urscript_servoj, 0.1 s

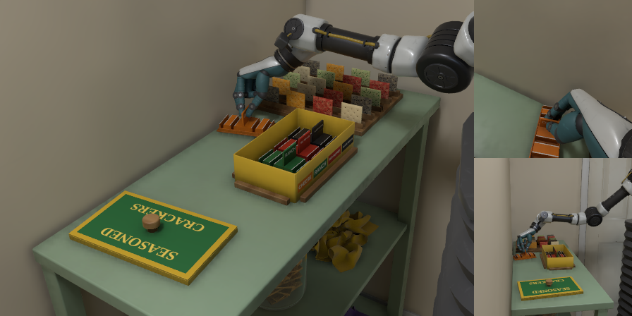R joints 30 31 63 52 -54 -2, 593 -433 50, 16 38 -91, 97 -21 9, 0, tips 14 39 123, 24 49 125, 6 52 124, -10 40 60, -21 41 54. Torso joints 428. Base. Camera 186 629 589, 33 -80 -50, -93 -35 -5
servoj([0.5168, 0.5485, 1.0940, 0.9128, -0.9457, -0.0368])
rq_move(255)
set_thumb([0.014, 0.039, 0.123])
set_index([0.024, 0.049, 0.125])
set_middle([0.006, 0.052, 0.124])
set_ring([-0.010, 0.040, 0.060])
set_little([-0.021, 0.041, 0.054])
set_torso([0.428])
set_base([0.000, 0.000, 0.0000])

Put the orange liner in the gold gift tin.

servoj([0.4920, 0.5779, 1.2118, 0.8929, -1.0055, 0.0550])
set_thumb([0.023, 0.084, 0.092])
set_index([0.015, 0.023, 0.110])
set_middle([0.004, 0.028, 0.108])
set_ring([-0.010, 0.041, 0.058])
set_little([-0.021, 0.041, 0.053])
set_base([0.000, 0.000, 0.0001])
